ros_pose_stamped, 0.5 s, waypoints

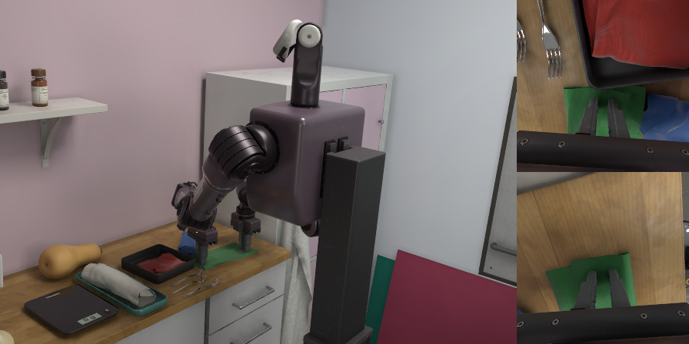R 448 -277 894, 1 -5 -100, -99 14 -2, 17. L 479 -91 894, 1 0 -100, 98 -18 1, 13. Base. Camera -739 1156 1708, 60 -75 -27, -77 -64 6
right_pose: {position: {x: 0.4484, y: -0.2774, z: 0.8940}, orientation: {x: 0.654, y: -0.756, z: 0.023, w: 0.011}}
right_gripper: {position: 0.0167}
left_pose: {position: {x: 0.4794, y: -0.0905, z: 0.8940}, orientation: {x: 0.768, y: 0.640, z: 0.006, w: 0.004}}
left_gripper: {position: 0.0132}
base: {forward: 0.0000, left: 0.0000, turn_left: 0.000}

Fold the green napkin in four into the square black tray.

right_pose: {position: {x: 0.4504, y: -0.2775, z: 0.8920}, orientation: {x: 0.653, y: -0.757, z: 0.021, w: 0.012}}
right_gripper: {position: 0.0289}
left_pose: {position: {x: 0.4810, y: -0.0908, z: 0.8921}, orientation: {x: 0.768, y: 0.640, z: 0.003, w: 0.001}}
left_gripper: {position: 0.0296}
base: {forward: 0.0001, left: 0.0001, turn_left: 0.001}
